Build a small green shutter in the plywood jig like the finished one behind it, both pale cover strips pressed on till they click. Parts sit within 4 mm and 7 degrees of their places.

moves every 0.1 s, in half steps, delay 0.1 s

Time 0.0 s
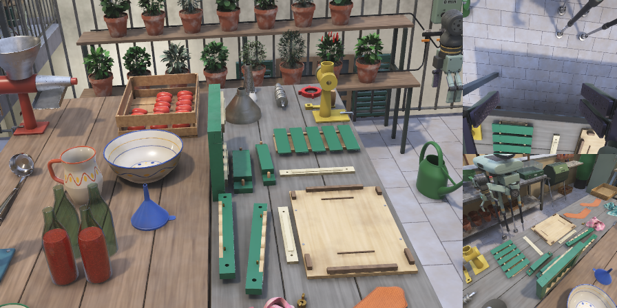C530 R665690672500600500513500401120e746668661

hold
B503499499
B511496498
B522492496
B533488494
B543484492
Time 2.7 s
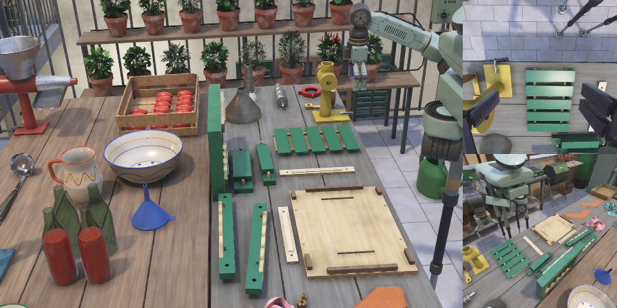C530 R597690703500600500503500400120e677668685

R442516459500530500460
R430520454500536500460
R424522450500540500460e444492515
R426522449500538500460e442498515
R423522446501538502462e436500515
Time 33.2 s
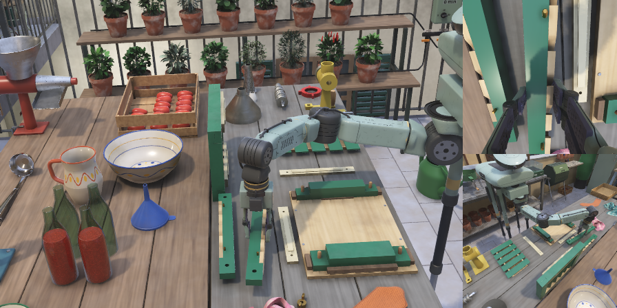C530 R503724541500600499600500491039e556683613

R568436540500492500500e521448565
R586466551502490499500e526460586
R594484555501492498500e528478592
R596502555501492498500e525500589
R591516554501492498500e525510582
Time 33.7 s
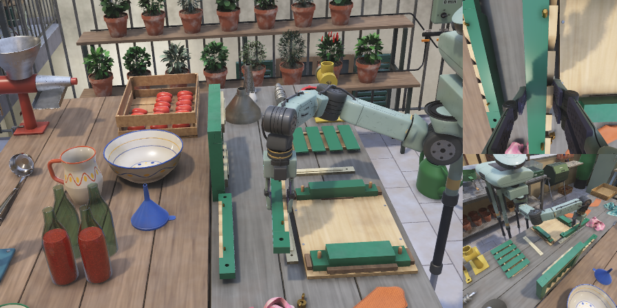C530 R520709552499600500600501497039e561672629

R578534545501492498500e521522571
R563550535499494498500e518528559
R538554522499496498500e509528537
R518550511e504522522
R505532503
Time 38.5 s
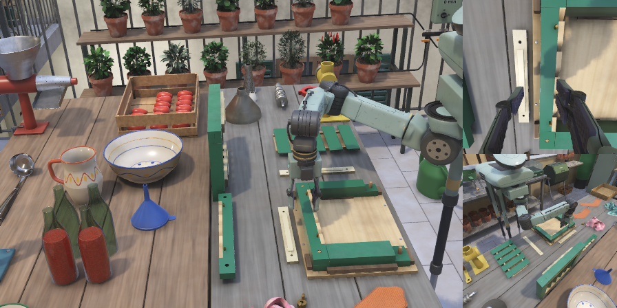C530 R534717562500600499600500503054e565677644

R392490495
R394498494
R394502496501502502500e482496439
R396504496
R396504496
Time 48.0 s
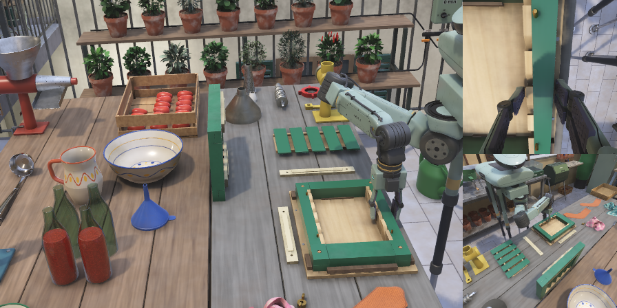C530 R593731564500600500600500503054e570673651

hold
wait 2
R500474500e507486502
R501448504e512478505
R498434521e522482525
R493436546e533496547
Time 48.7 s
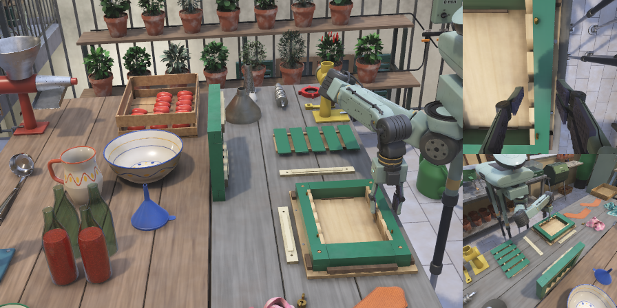C530 R593722565500600500600500503054e573670653

R487450575e548520575
R485468596e564538596
R483486611e600524610
R483494611e626504608
R483498611e639502596
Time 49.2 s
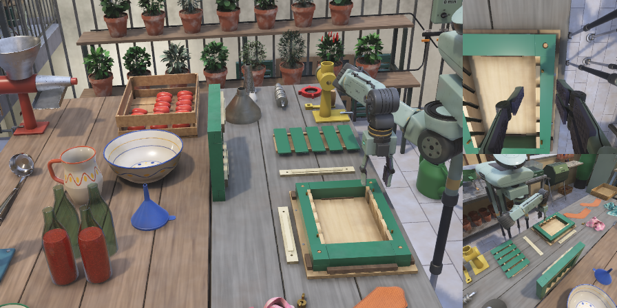C530 R590715586500600499600500503054e587675672

R484500613e652500584
R486500613e659490563
R488500612e652494546
R490500614e647496531
R492502613e640492514
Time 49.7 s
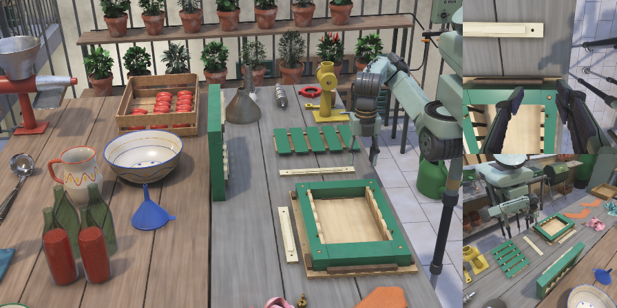C530 R586715615500600499600500503054e625675691

R494500612e630488503
R498500613e615492493
R500500611e604488485
R502500612e589496484
R505500613e580492480
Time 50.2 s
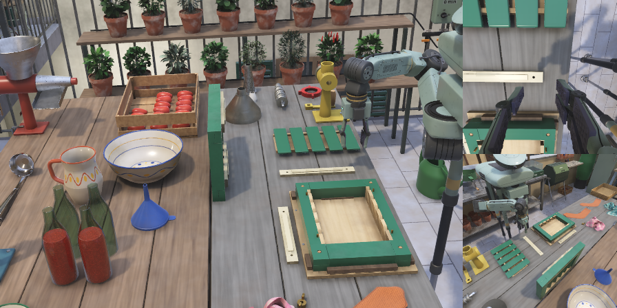C530 R586715644500600499600500503054e657674692

R506500611e564500485
R511500612e557494481
R513500613e548490479
R512500611e537496485
R512502611e524514495
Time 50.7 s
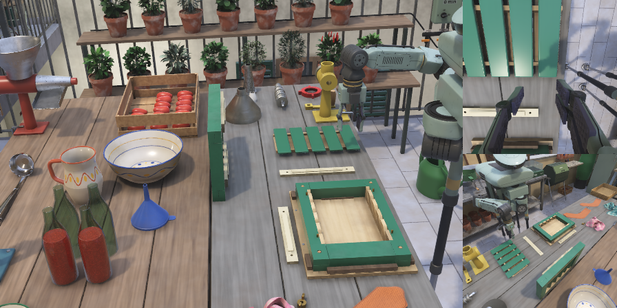C530 R588715672500600499600500503054e675673688

R512510609e512538507
R512520603
R511536593
R508552577e499552511
R504556549
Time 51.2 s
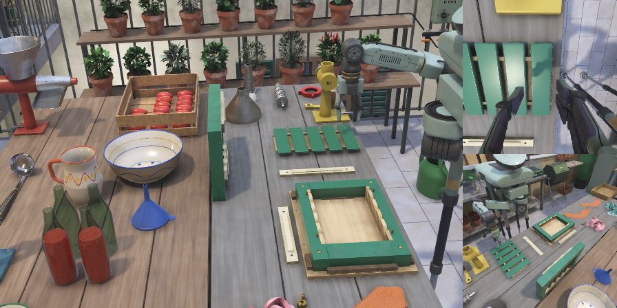C530 R592720698500600499600500503054e679681688

R501552523502498499500
R497530505
R498512501
hold
hold
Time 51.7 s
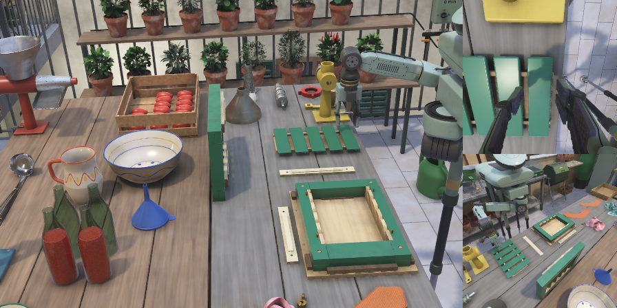C530 R592728703500600500600500504054e679689689

R500512487e499522502
R501526477500502500500e502550506
R502530479e499554504
R502526485
R502524493
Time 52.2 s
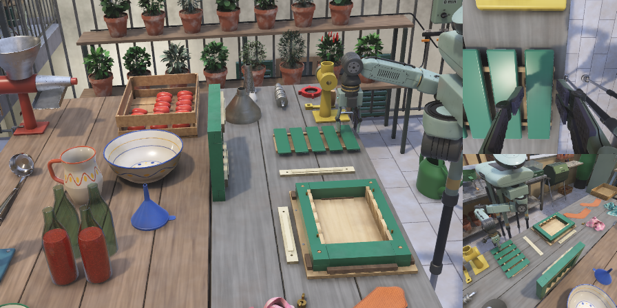C530 R593733699500600500600500503054e679696690

R501520498
hold
R500504500
hold
R500500500500500500485
hold
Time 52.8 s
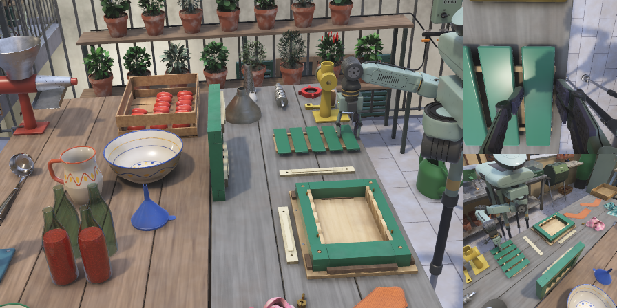C530 R593736699500600500600500503054e679699690

hold
hold
hold
hold
hold
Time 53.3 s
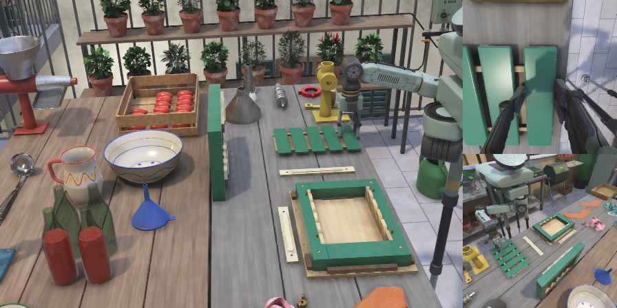C530 R593736699500600500600500503047e680699690

hold
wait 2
R500472500e495496504
R499442496e496456501
R494418481501492498500e494398493
R489416462502482493500e491362484
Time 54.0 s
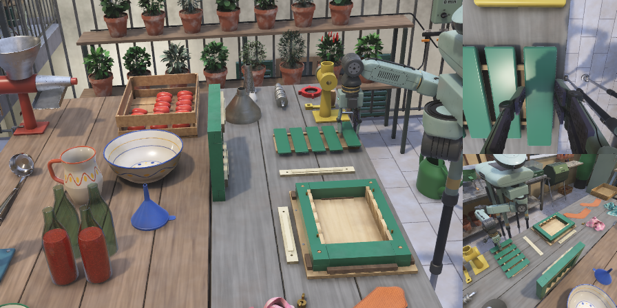C530 R593731699500600500600500503047e679696690

R481432437501472489500e479366479
R476456421500466487500e462402486
R475480416502462487500e449446498
R472488412502460487500e442468507
R474494414504462486500e434476509
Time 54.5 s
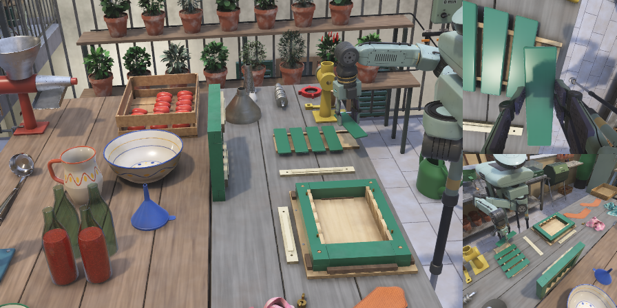C530 R587716681510599504595489530047e669667688

R475498416504462486500e429476507
R475500416505462488500e421486509
R472500414507462488500e413492509
R472500414507462489500e404496506
R472500414507462489500e396498500
